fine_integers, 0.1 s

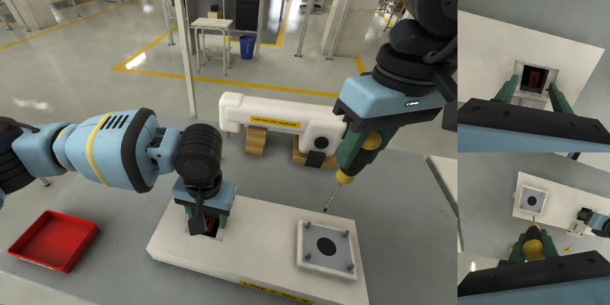R 408 -161 295, 0 0 -100, -32 95 0, 29. L 397 80 81, 0 1 -100, 15 99 1, 62. Base. Head 6 45. Camera 164 8 526, 71 7 -70, 10 -99 0
40803,-16143,29481,-5143,30977,41,2890,39718,7974,8142,-2421,-31298,-168,6193,0,0,0,1004,7785

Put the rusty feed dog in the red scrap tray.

40805,-16140,29509,-5143,30978,42,31,39725,7961,7056,-2416,-31229,-143,2913,1,3,0,1007,7785
